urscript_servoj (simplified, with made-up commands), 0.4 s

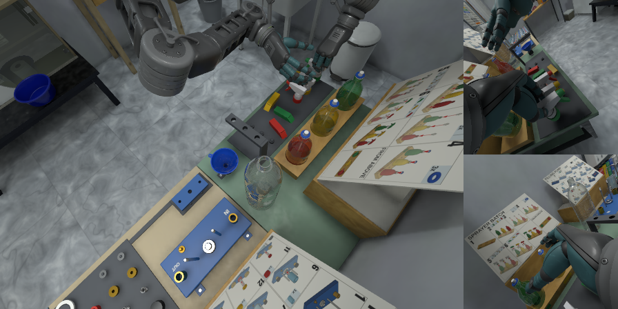R joints 82 29 -115 130 -4 -104 -170, 479 -30 232, 77 55 -33, 58 -82 0, 94, tips 15 -8 124, 21 101 125, 4 101 125, -12 102 122. L joints 50 49 -66 104 90 -61 -47, 458 115 94, 0 -1 -100, -1 100 -1, 11, tips 15 -32 124, 23 -58 125, 5 -57 125, -10 -40 62. Torso joints 385. Base. Camera 692 -522 710, -34 24 -91, 73 68 -9
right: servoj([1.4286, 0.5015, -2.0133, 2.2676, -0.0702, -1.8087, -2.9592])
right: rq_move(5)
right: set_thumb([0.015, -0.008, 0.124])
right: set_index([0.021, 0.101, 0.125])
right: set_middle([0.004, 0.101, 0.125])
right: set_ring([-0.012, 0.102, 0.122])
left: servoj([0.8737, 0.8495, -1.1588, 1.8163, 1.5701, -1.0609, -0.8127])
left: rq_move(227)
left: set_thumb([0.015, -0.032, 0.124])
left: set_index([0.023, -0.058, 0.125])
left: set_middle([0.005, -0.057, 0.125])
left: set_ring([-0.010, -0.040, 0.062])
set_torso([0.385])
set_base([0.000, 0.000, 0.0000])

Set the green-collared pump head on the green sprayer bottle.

right: servoj([1.4290, 0.5024, -2.0134, 2.2679, -0.0701, -1.8083, -2.9595])
right: set_index([0.021, 0.102, 0.126])
right: set_middle([0.004, 0.102, 0.125])
right: set_ring([-0.013, 0.102, 0.122])
left: servoj([0.9355, 0.8998, -1.1161, 1.9943, 1.2613, -1.0180, -0.0936])
left: rq_move(255)
left: set_thumb([0.017, -0.055, 0.116])
left: set_index([0.022, -0.049, 0.121])
left: set_middle([0.005, -0.046, 0.120])
left: set_ring([-0.010, -0.041, 0.058])
set_base([0.000, 0.000, 0.0001])
